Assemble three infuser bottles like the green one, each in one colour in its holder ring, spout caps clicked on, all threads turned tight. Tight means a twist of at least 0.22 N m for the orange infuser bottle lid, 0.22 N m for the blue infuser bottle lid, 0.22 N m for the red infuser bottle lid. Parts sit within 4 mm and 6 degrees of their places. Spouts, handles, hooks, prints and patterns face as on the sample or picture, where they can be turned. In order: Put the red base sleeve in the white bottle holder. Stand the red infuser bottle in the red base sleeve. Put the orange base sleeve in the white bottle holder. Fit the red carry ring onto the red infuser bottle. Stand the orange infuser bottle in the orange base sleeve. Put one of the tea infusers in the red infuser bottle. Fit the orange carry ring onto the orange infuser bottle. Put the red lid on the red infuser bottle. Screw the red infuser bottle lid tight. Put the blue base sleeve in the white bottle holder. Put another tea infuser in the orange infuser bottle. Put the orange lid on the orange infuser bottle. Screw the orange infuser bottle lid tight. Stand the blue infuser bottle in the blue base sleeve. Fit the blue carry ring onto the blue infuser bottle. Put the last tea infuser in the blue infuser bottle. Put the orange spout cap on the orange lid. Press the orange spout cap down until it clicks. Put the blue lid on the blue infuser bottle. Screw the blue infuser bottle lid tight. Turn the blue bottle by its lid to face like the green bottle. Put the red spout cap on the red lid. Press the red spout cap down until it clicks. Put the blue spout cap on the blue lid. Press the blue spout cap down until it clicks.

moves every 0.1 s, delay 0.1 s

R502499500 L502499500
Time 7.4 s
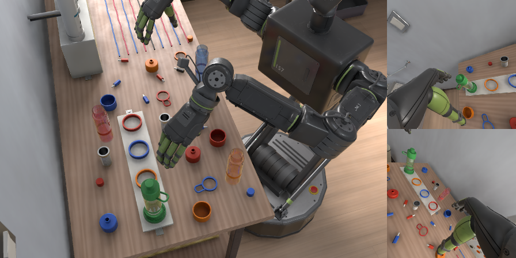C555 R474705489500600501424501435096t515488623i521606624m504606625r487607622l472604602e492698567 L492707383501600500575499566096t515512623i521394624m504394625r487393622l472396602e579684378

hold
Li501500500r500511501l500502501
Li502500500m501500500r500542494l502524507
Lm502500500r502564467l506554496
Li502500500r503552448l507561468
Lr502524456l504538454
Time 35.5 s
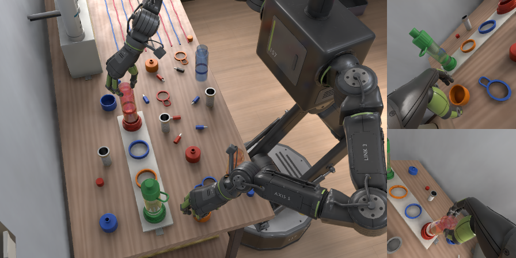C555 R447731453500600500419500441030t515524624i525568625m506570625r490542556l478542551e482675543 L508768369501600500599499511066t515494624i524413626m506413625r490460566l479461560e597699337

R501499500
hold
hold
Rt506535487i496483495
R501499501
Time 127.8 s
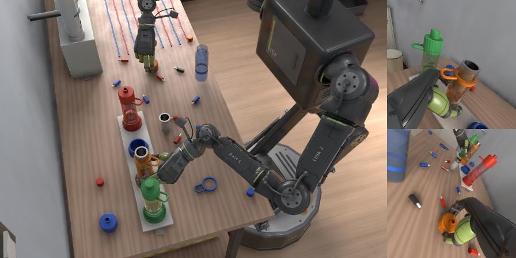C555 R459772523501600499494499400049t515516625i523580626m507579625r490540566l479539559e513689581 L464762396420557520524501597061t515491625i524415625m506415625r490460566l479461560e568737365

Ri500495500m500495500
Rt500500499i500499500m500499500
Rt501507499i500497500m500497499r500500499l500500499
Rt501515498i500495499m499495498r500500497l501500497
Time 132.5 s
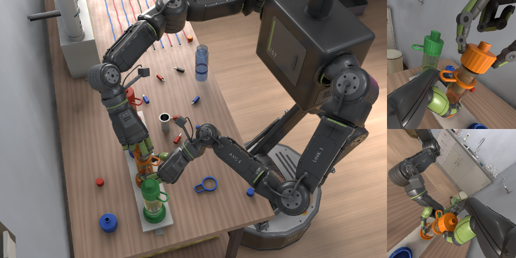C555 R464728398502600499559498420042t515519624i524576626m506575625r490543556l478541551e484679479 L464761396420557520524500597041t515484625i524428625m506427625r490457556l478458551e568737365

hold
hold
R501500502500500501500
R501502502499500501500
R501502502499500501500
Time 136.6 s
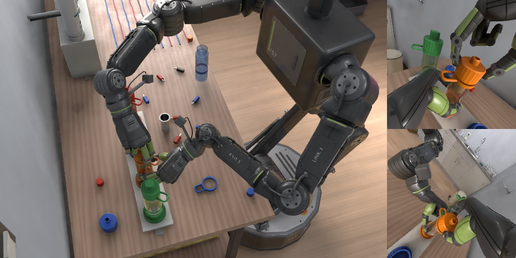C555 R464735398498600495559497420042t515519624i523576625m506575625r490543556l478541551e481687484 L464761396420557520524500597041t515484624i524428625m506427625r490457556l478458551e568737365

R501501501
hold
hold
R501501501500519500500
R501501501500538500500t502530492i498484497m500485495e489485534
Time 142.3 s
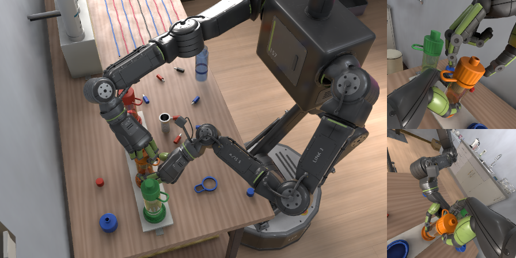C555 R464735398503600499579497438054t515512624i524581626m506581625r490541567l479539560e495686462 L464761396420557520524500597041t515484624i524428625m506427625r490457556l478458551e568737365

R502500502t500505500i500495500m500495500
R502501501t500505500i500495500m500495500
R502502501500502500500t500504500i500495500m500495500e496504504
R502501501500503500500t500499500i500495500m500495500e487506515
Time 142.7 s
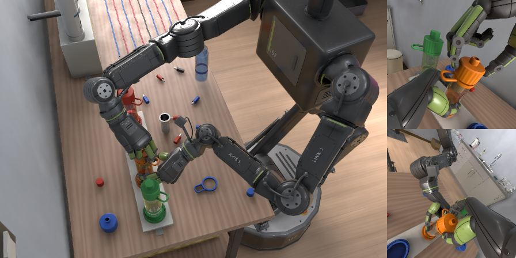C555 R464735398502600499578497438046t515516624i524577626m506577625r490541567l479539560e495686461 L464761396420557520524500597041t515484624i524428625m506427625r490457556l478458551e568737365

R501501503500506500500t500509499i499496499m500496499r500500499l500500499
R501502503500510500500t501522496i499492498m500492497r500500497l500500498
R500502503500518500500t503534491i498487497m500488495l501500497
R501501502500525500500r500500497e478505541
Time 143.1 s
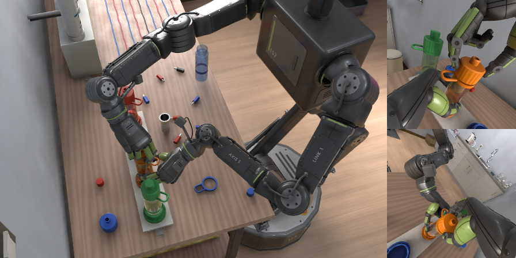C555 R464735398502600499572498431043t514516624i524575625m506574625r490541566l479539559e488689471 L464761396420557520524500597041t515484624i524428625m506427625r490457556l478458551e568737365

R501501502499528500500t504532492i498484497m499485496r500500497l501501497
R502501502499530500500r500500497
R501501502499535500500r500500497l500500498
R501501501500539500500t505532491r500500497l500500498
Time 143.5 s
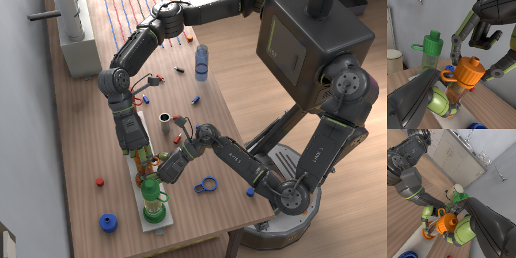C555 R464735398501600500539499408041t514518624i523575625m506574625r490541562l479540555e480690488 L464761396420557520524500597041t515484624i524428625m506427625r490457556l478458551e568737365

R501501501500540500500e495482517
R501501501499539500500r500501497l500501498
R502501501499538500500
R502502500500539500500e502499494
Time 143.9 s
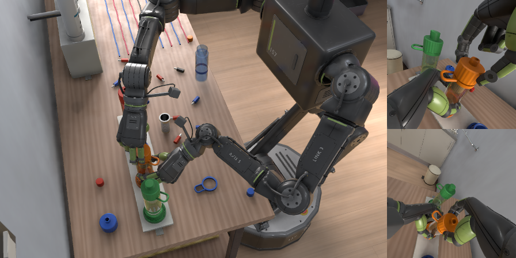C555 R464735398501600500481500402041t514518624i523575625m505574625r491541559l479540553e477683497 L464761396420557520524500597041t515484624i524428625m506427625r490457556l478458551e568737365

R502502500501543500500t504531491r499501498l500501499e503512485 Le499501500
R502501500500548500500
R501501499500552500500
R500501500500554500500
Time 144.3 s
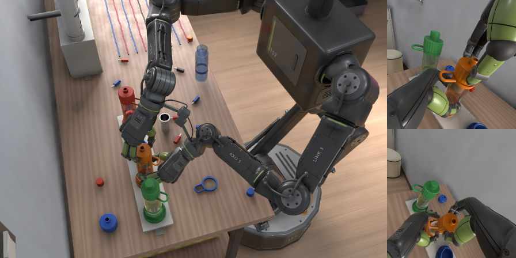C555 R464735398501600500426501433041t515518624i523575625m505574625r490542556l478541552e479683492 L464761396420557520524501597041t515484624i524428625m506427625r490457556l478458551e568737365

R501501500500555501500e521499451
R501501500501555501500
R502501500501553500500
R502501501500548500500
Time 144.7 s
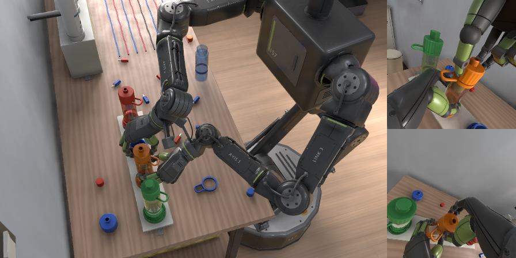C555 R464736398501600500400501508041t514518624i523575625m505574625r490542556l478541551e487683473 L464761396420557520524500597041t515484624i524428625m506427625r490457556l478458551e568737365

R502501501500532500500
R502501501501516500500
hold
R502501501500502500500
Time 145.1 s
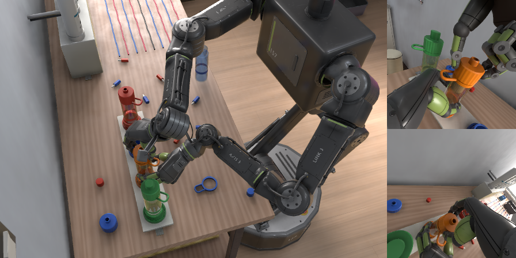C555 R464736398502600501416501554041t514518624i523575625m505575625r490542556l478541551e497685460 L464761396420557520524500597041t515484624i524428625m506427625r490457556l478458551e568737365

hold
hold
R501500501500497499500t503522495i499488498m500489497r500501500
R501499501500495499500t501507499i500496499m500497499
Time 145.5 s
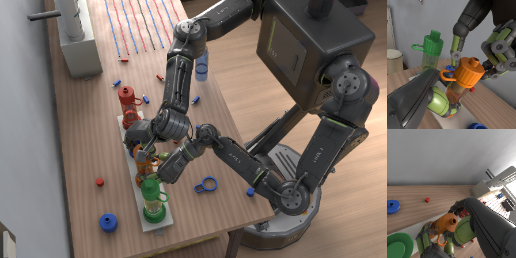C555 R464736398501600501417501556041t514519624i523575625m505575625r490542556l478541551e497685459 L464761396420557520524500597041t515484624i524428625m506427625r490457556l478458551e568737365

R501499501500494500500t500499500i500501500m500501500r500499500
R501498501499491500500t499497500i500503500m500503500r500499500e493494507
R501498501499476500500t499494500i500505500m500505500
R500498502500460500500t499494500i500506500m501506500r500499504l500499504
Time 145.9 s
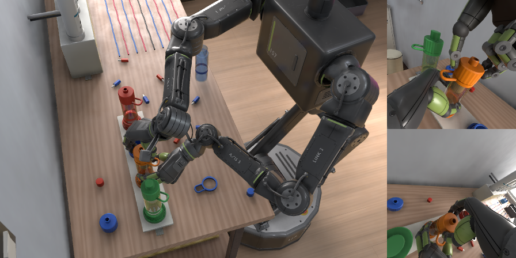C555 R464736398502600501412501547046t515516624i524578625m505577625r490541557l478541551e495684462 L464761396420557520524500597041t515484624i524428625m506427625r490457556l478458551e568737365

R500498503500453500500t500497500i500504500m501505500l500499503
R501498502500451499500i501500500m501501500r500501505l501498504
R501498501500451499500i500498500r500500505l501499504e480501542
R501499501499451500500t500501500l501499504
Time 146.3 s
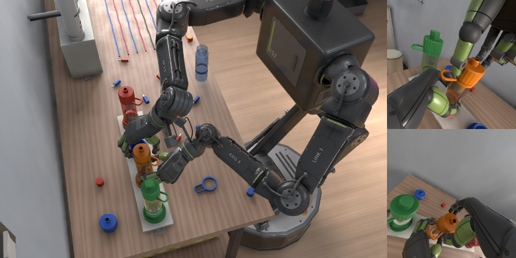C555 R464735398501600501402502482056t515512624i524583625m506582625r490541561l478540555e484683479 L464761396420557520524500597041t515484624i524428625m506427625r490457556l478458551e568737365

R501499501499451500500m500499500r500499503l500500503
R501500502500452499500r500500502e492508528 Le499502500
R500498501499456500500l500500501e495502519 Le499502500
R500498500499460500500r500500501
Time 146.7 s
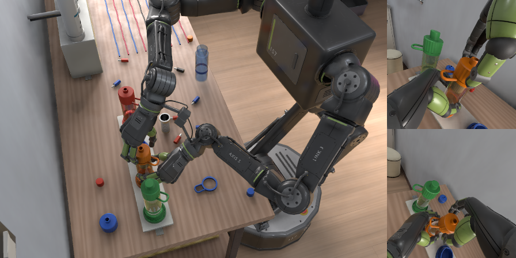C555 R464735398501600501440501420053t515512624i524581625m506581625r490540565l479539559e478685494 L464761396420557520524500597041t515484624i524428625m506427625r490457556l478458551e568736365

R500498500500461500500
R500499501500461500500
R500499501500460500500
R500499501500458500500
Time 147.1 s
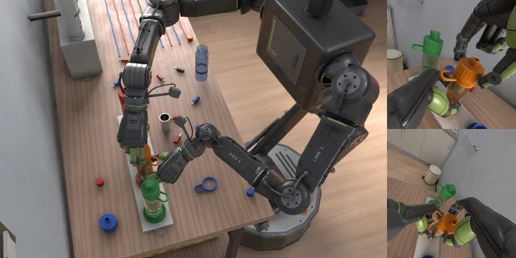C555 R464735398501600500496500400053t515513624i524581625m506581625r490540566l479539560e478689496 L464761396420557520524500597041t515484624i524428625m506427625r490457556l478458551e568737365

R501499501500457500500
R502499500499466500500
R502499500499479500500
R501499502500487501500
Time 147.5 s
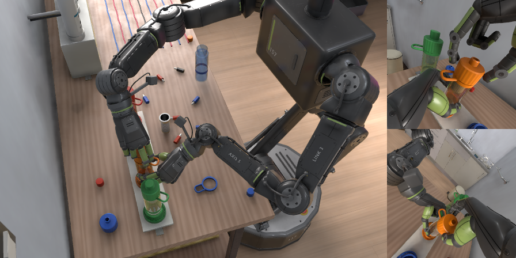C555 R464735398502600499552498415053t515513624i524581625m506581625r490540566l479539560e482692483 L464761396420557520524500597041t515484624i524428625m506427625r490457556l478458551e568737365

R501499502500489501500
R501499501500489500500
R501498501501489500500
R501498501500489501500
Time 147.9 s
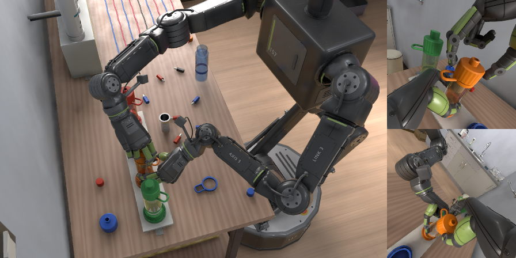C555 R464735398502600499567498426053t515513624i524581625m506581625r490540566l479539560e486691475 L464761396420557520524500597041t515484624i524428625m506427625r490457556l478458551e568737365

R501498501500490501500
R502498503500492500500e530487461
R503498504500495500500e522491474
Re508497491
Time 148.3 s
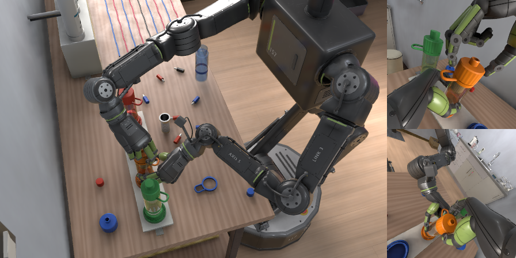C555 R464735397502600498578497437053t515513624i524581625m506581625r490540566l479539560e495686462 L464761396420557520524500597041t515484624i524428625m506427625r490457556l478458551e568737365

hold
hold
hold
Rt500501500i500499500m500499500
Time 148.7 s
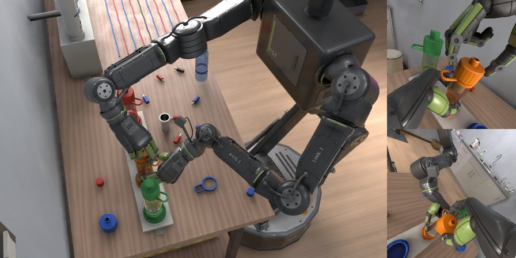C555 R464735398502600499579497438053t515512624i524581625m506581625r490540566l479539560e497685459 L464761396420557520524500597041t515484624i524428625m506427625r490457556l478458551e568737365

R502501502t500505500i500495500m500495500e496504504
R501503503500501500500e493506508
R500502503500503500500t500505500i500495500m500495500e487507514
R501500502500504500500t500499500i500495500m500495500e483507523
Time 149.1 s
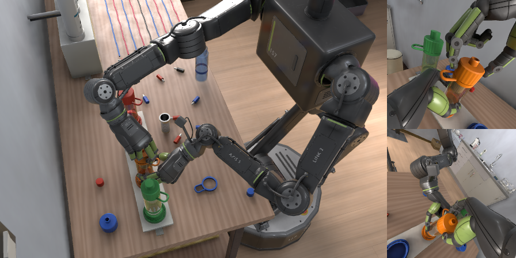C555 R464736398502600499578498438047t515515624i524577625m506577625r490540566l479539560e496687461 L464761396420557520524500597041t515484624i524428625m506427625r490457556l478458551e568737365

R502500503500507500500t501510499i500495499m500495499r500500499l500500499
R502501503500511500500t502523495i499490498m500491497r500500497l501500497
R500501503500519500500t504534491i498487497m499487495
R500500502500526500500r500500497
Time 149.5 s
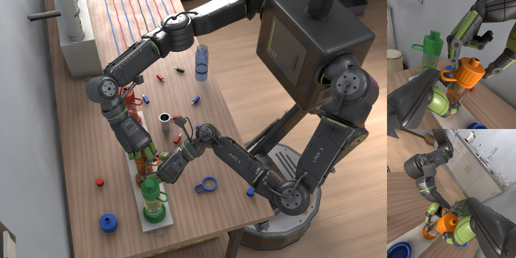C555 R464736398502600500571499430043t514517624i524574625m507575625r490540565l479539558e487690473 L464761396420557520524500597041t515484624i524428625m506427625r490457556l478458551e568737365

R501500502499530500500i498484497m499484496r500500497l501501497
R501499502499532500500
R501499502499536500500r500500497
R501500501500539500500m500484495r500500497l500500498
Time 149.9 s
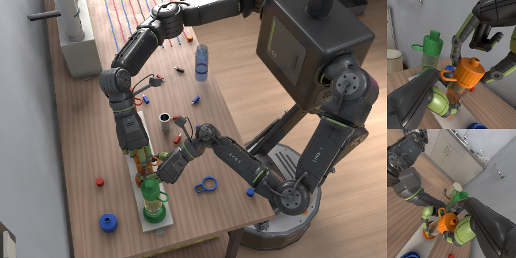C555 R464736399501600500535499406042t514518624i524575625m506575625r490540561l479540555e479692489 L464761396420557520524500597041t515484624i524428625m506427625r490457556l478458551e568737365

R501500501500540500500
R501500501500539500500
R501500500500539500500t503531491r500501498l500501498e500492499
R501500500501542500500
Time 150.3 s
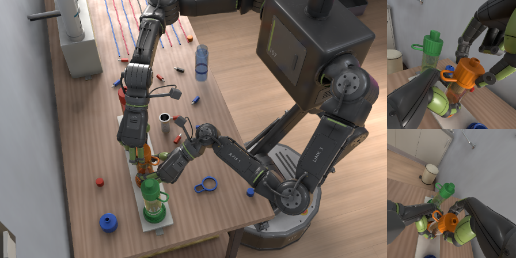C555 R464736399501600499477500403042t515518624i524575625m506575625r490540558l479540553e477687498 L464761396420557520524501597041t515484624i524429625m506427625r490457556l478458551e568737365

R501500500501544500500
R501500500501547500500r499501499l500501499 Li498513497
R501500500501552500500
R501500501500549500500
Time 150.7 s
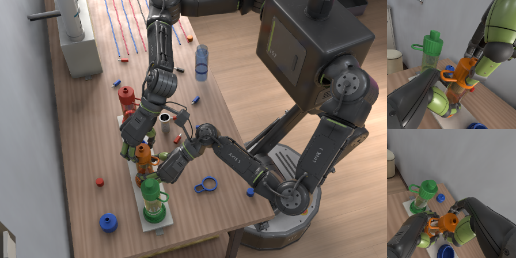C555 R464736399501600500422501438041t514518624i524575625m506575625r490541557l479541551e479684491 L464761396420557520524501597041t515484624i524429625m506427625r490457556l478458551e568738365

R501500501500541500500r500502499e515498464
R501500501501535500500
R501500501501533500500
R501500501501532499500
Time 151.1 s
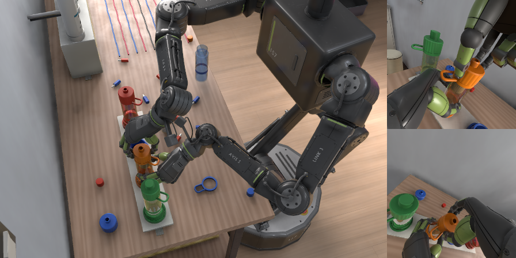C555 R464736399501600499400501497041t514518624i524575625m506575625r490543556l478542551e485683476 L464761396420557520524500597041t515484624i524429625m506427625r490457556l478458551e568737365

R501500501501532499500
R502500501500530500500
R502500502500524500500
R502500502500516500500
